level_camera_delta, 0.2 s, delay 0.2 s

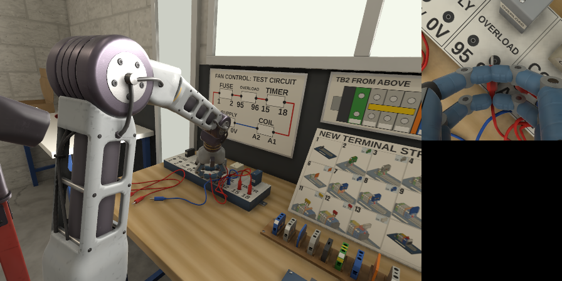R 15 384 736, -1 91 42, 100 -1 6, 0, tips 18 -4 131, 18 5 131, -18 8 131, -18 -8 131. Base. Camera 1246, 2 32 95, 100 -5 0

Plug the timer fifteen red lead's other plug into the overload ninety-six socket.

R496481502494492499500t500520482i500469471m500471475r500530474 B500500500
